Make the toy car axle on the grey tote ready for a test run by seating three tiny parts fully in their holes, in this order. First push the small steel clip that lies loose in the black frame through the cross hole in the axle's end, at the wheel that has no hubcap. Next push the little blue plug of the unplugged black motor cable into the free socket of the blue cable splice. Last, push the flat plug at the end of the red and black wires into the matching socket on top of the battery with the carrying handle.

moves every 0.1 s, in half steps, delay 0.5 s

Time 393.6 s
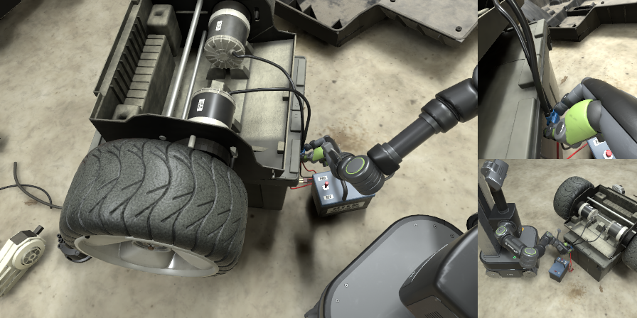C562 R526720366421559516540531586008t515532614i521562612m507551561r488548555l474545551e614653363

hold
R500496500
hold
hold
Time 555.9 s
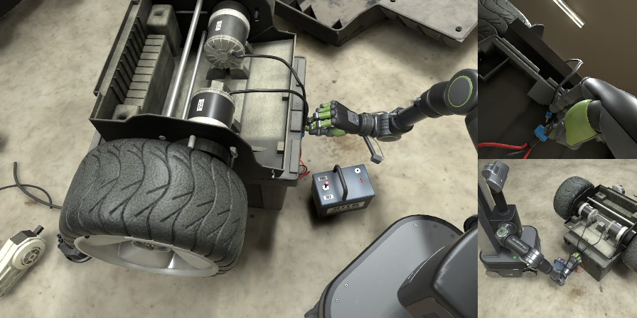C562 R533721386407537501463407500018t516533613i526568613m507567614r488546564l474544558e607661363

R495492498501500506500i500500501
R496490500501502506500i500501501
R496490500501502506500m500509502
Ri500501500m501510502
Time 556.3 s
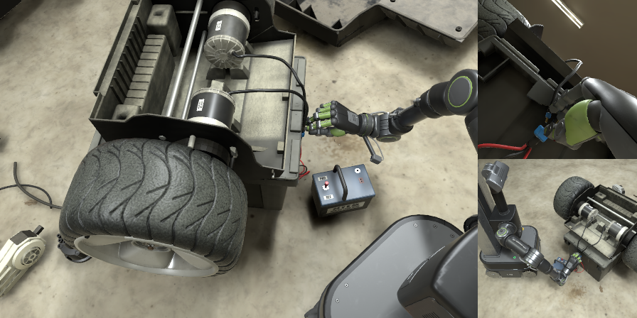C562 R532721386407536502464407501016t516533613i525566613m507565614r488546564l474544558e607662363

Rm501511502
Rm501512503
hold
hold
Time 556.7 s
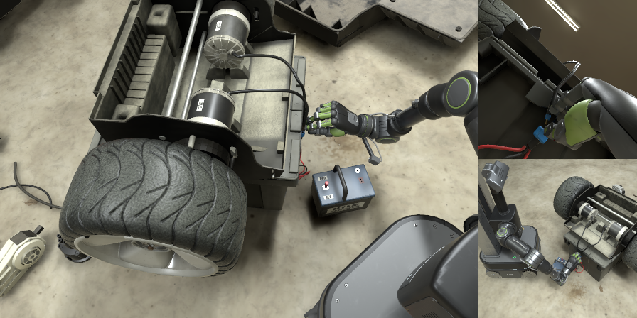C562 R532720386405532503468405501016t516533613i525566613m506564614r488546564l474544558e607662363

Rm500512503
Rt499493500i500496500
hold
Rt499494500
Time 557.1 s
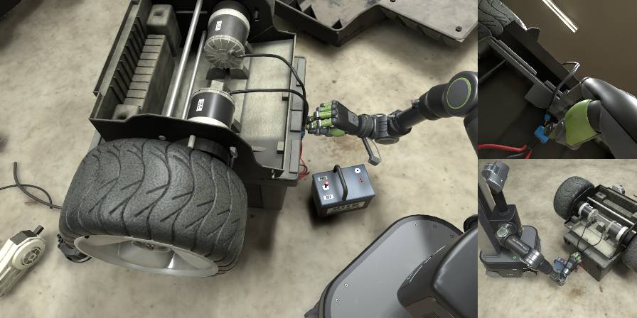C562 R532720386405532503469405501017t516533613i525567613m507565613r488546564l474544558e607663363

Rm501511503
hold
Ri500501500
hold
hold
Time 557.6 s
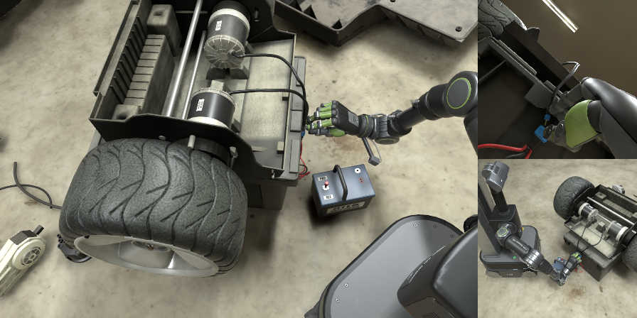C562 R532720386405532503468405501021t515528613i525563613m507566614r488546564l474544558e607663363

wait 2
R493498499502498508500
R493500499502498513500
R492500497501498515500
R492500497500500518500
R491502496500500518500
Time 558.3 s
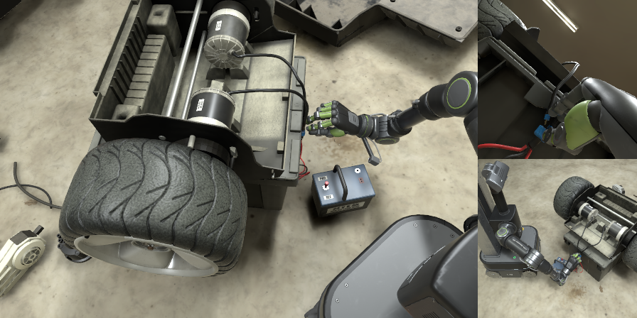C562 R532720386405532503468405501021t515526613i525560612m507566614r488546564l474544558e607663363

R491502496501498515500
R492500497501498511500
hold
hold
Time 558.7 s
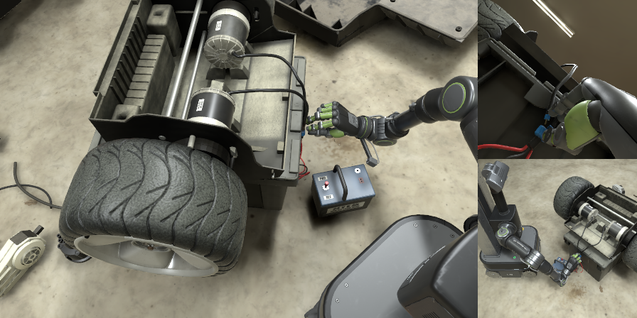C562 R532720386403524503476403500021t515526613i525560612m507566614r488546564l474544558e605668363

hold
R492496493501500497500
R493494490
hold
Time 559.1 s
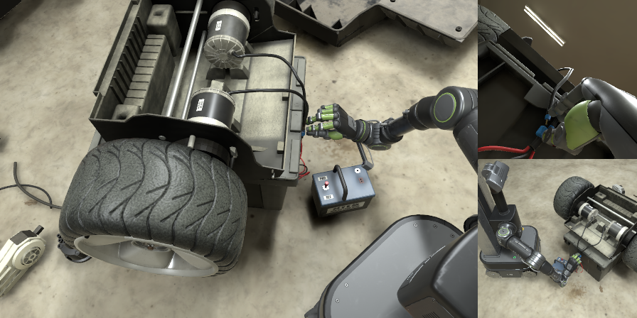C562 R532721386401515503485401500021t515526613i525560612m507566614r488546564l474544558e604673362

R493496495502498499500
hold
hold
R491496496501506497500
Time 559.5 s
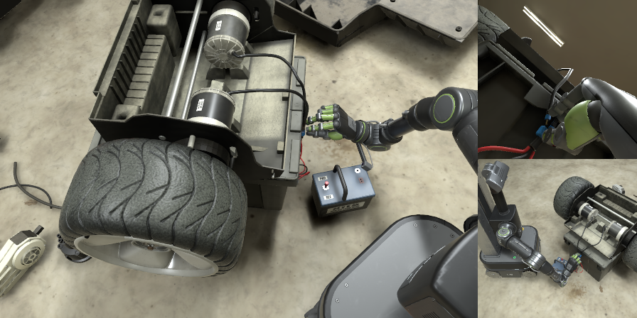C562 R532721385401515503485401501021t515526613i525561612m507567614r488546564l474544558e604672362

R490496494501516497500
R490496494501520497500
R490496494499520498500
R491496496499512498500
hold
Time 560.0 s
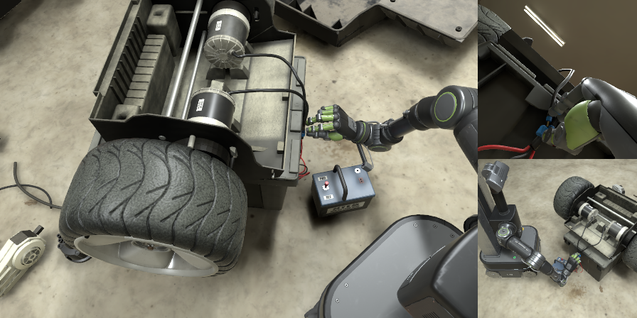C562 R532721385401516504484401500022t515526613i525561612m507567614r488546564l474544558e604671362

R493496499502500499500
hold
hold
hold
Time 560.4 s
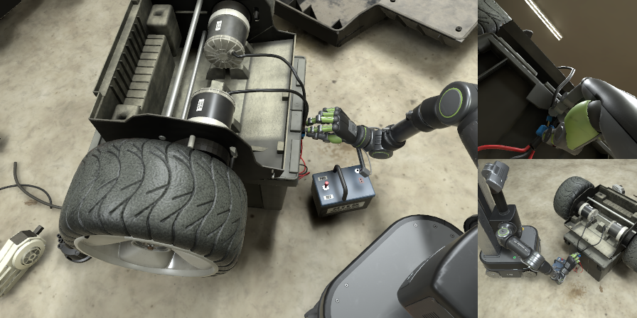C562 R532721384403517515483401502022t515526613i525561612m507567614r488546564l474544558e606669363

R492494502
R492492502
R492488502
R492486502
R492486502
Ri500503501
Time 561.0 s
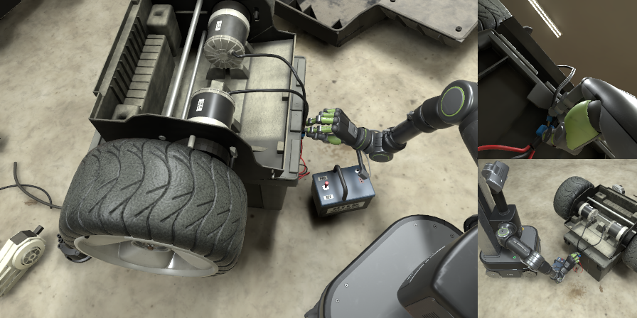C562 R532721384403518518483402503022t515526613i525561612m507567614r488546564l474544558e606669363

Ri500505501
Ri500507501
Ri500507501
Ri500507501
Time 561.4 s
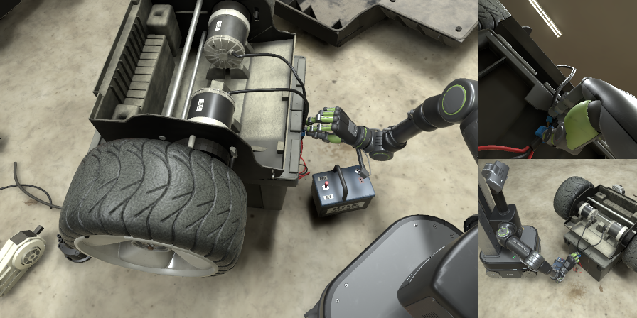C562 R531719384403518518482402503021t515526613i525561612m507565613r488546564l474544558e607668363

Ri501506501
Ri501505501
Ri502503501
R491492500i502501501
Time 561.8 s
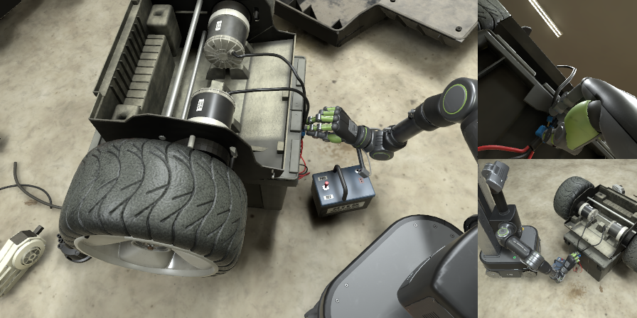C562 R532719384403518518482402503022t515526613i524563613m507565614r488546564l474544558e607668363

Ri502500500
R491488500i501499500
R491486500i500496500
R492484497i498495499
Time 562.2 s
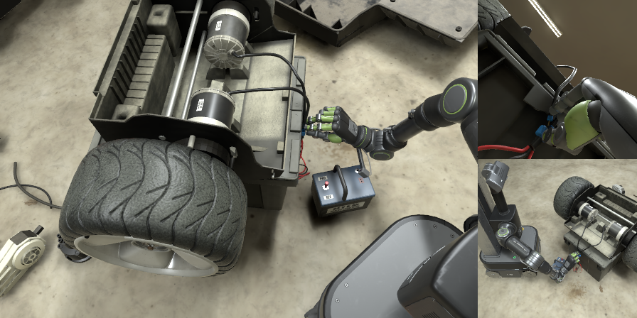C562 R532719384403518518482402503023t515526613i525564613m507566614r488546564l474544558e607668363

R492484497i498495499
R493482499t500499500i497496499
R495482498t500499499i499501500
R495480498t500500499i501505501
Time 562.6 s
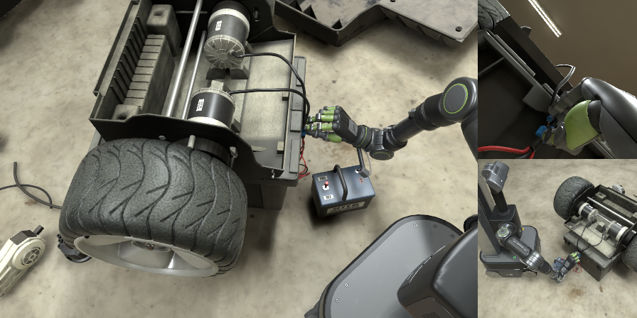C562 R531718385403518518482402503021t515526613i526561612m507564613r488546564l474544558e607667363

R495482498t500501499
Rt500502500i502506502
Ri501505501
Rt501503501
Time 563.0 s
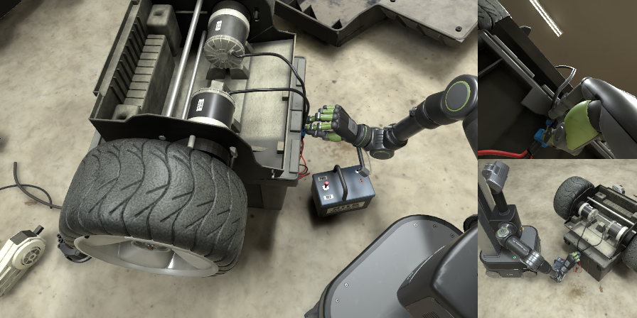C562 R531717384403519518482402503018t515525613i523557611m506562613r488546564l474544558e608666363

Rt501504501
Rt501505501
Rt500502501i500502501
Rt500498501
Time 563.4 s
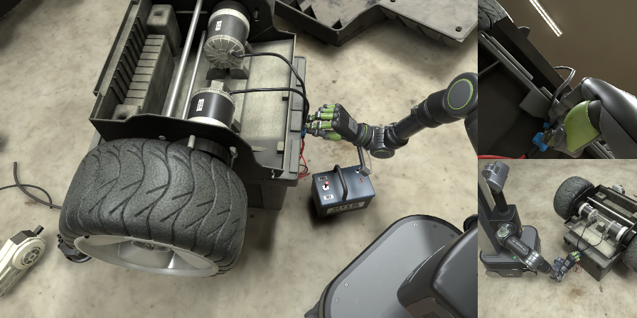C562 R531716384403519518482402503020t515525613i524559612m506562613r488546564l474544558e608664363

Rt499494500i500503501
Rt499491500
Rt498490499
Rt499492498
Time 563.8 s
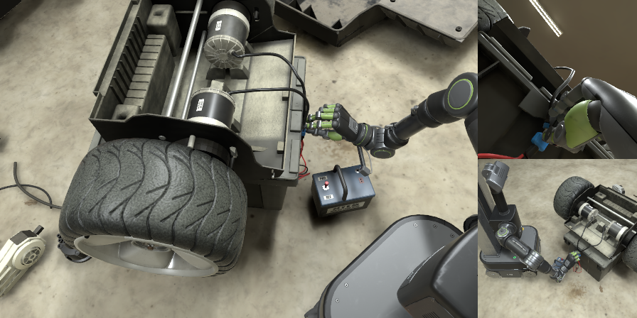C562 R531716384403519518482402503018t515527614i525560612m506562613r488546564l474544558e608664363

Rt500501498
Rt501507499
Rt501508500
R496494500t501506500
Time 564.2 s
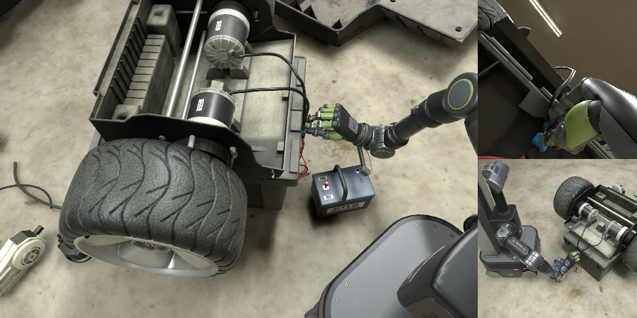C562 R531716384403519518482402503024t514521615i524560612m506562613r488546564l474544558e608664363

R504494498
R510494497
R517496498
R520496499
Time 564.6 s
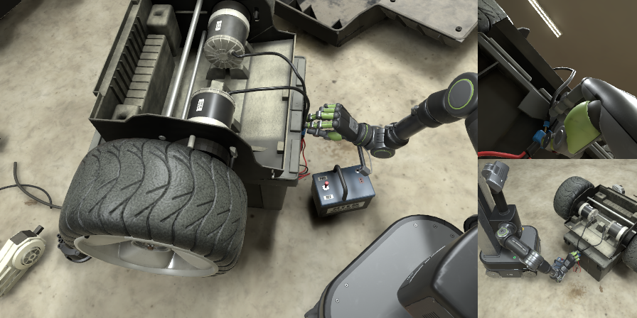C562 R531716384403518518482402503024t514522613i524561612m507564613r488546564l474544558e608664363

R520498499
R516498496
hold
hold
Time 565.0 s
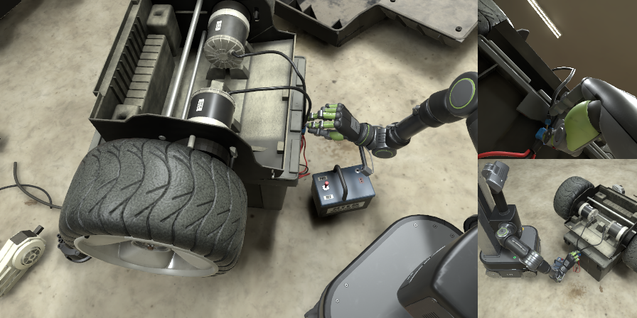C562 R533715384403518518483402503027t515525613i525563613m507574616r488546564l474544558e609664363

hold
R500500500492502502500t501500501i501512502m499498498
R502502499484504504500t501496500i501516501m499502497
R504504498473508505500t501496500m500502498
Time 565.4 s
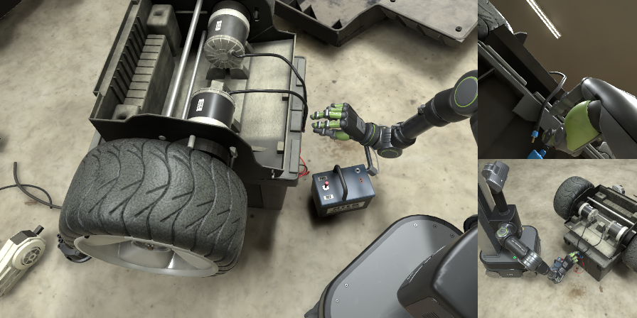C562 R536715384403518518483402503028t515525613i525563613m507577617r488546564l474544558e611663363

R501504497467510506500t501497500
R501504497463510507500e517506498
R501504497463510507500m500501500
R503506496463512507500
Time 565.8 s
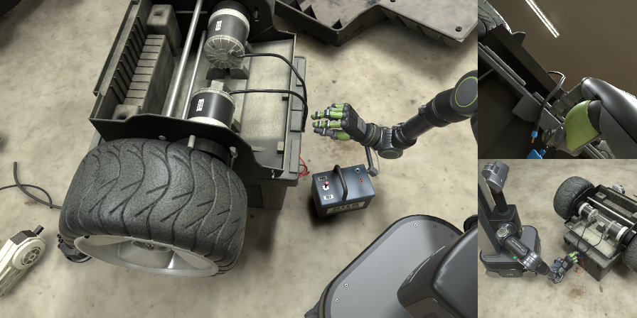C562 R536715384403517518484402508032t515525613i525571614m507575615r488546564l474544558e612664363

R501506497463510507500
R501504497462510506500
R501504497462510506500
R503504496463512507500
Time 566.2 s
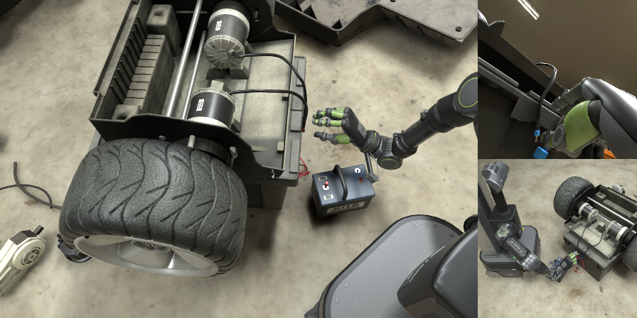C562 R537716383404518520490406532039t516522613i525575614m507578614r488546564l474544558e614665363

R504506498463512507500
R501504497463510507500
R501504497463510507500
R501504497463510507500
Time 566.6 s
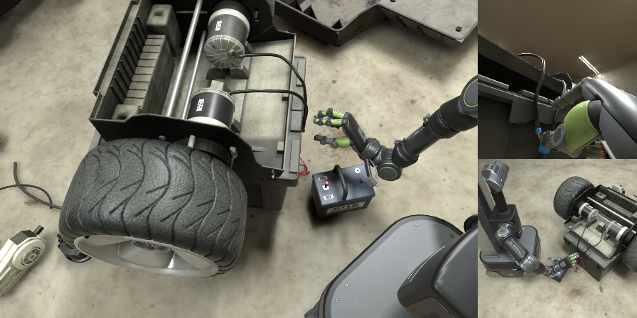C562 R537717383404519522496416553039t516522613i525576614m507579614r488546564l474544558e616665363

R499506498464510505500
R499506498462510506500
R497506499463512507500
R497506499463512507500
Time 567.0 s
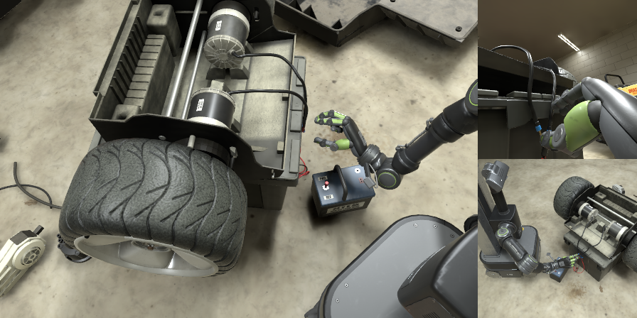C562 R538719383405520525506435576039t516522613i525576614m507579614r488546564l474544558e619665363

R498508501463510507500
R498506501463510507500
R497508499462510506500
R497508499462510506500
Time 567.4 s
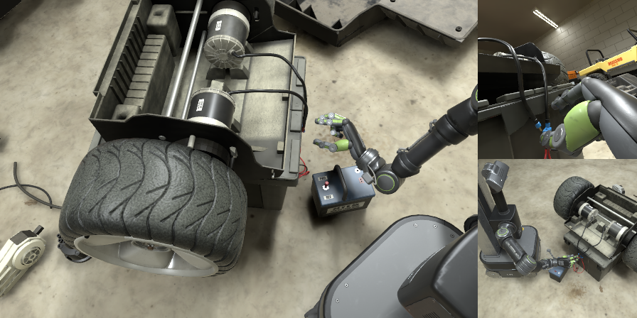C562 R537720382406522526515457589039t516522613i525576614m507579614r488546564l474544558e621665362

R497508499465510506500
R497504499471510505500
R500502500477506503500
R500502500487504502500
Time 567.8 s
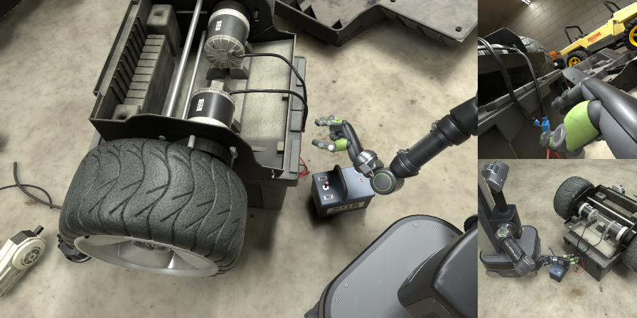C562 R537722383407525527523482596039t516522613i525576614m507579614r488546564l474544558e623664362

hold
R499500498500500500500
R500498500
hold
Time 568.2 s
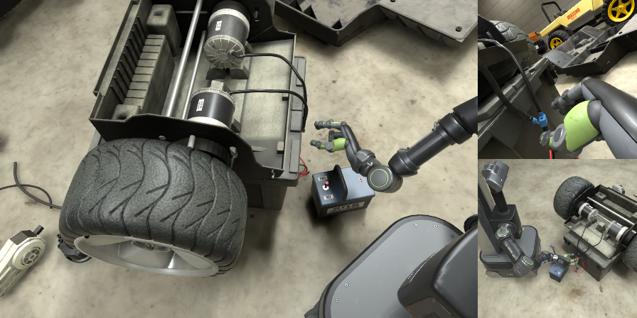C562 R537724383408527527529503596039t516522613i525576614m507579614r488546564l474544558e625663361

hold
hold
hold
hold
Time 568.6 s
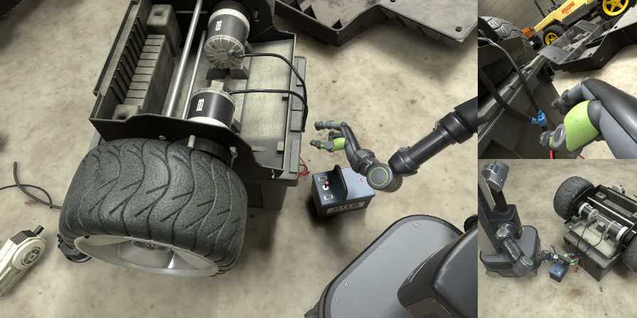C562 R537724383408527527530505595039t516522613i525576614m507579614r488546564l474544558e625663361

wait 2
R500502504499494503500t500502500i500499500e516504496
R498504510497486508500t501510499i500496500m500496500r500500499l500500499
R498506519498476514500t500503500i501500500m500498500r500501500l500500499
R497506521496468518500t500506499i500498500m500497500r500500499
R499510525496464518500t499498500i500503500m500499500r500500501l500500501
R499510525497464520500l500500501
R499510525497464520500i500503500
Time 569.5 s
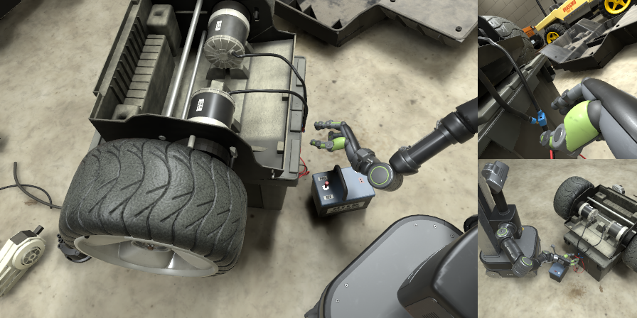C562 R537725383406525523525506597035t516524613i525574614m507578614r488546563l474544558e628663361

R498510523496466518500
R493510521497468520500
R488510515497474521500
R480508505498484523500
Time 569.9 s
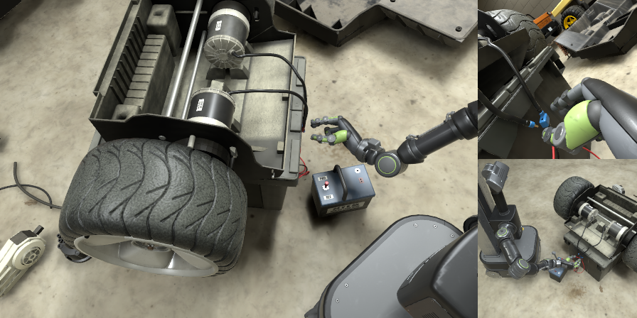C562 R536726387401515503505510599031t516527613i525573614m507575614r488546563l474544558e631664360

R477504498499494521500
R484500495500500513500
hold
hold
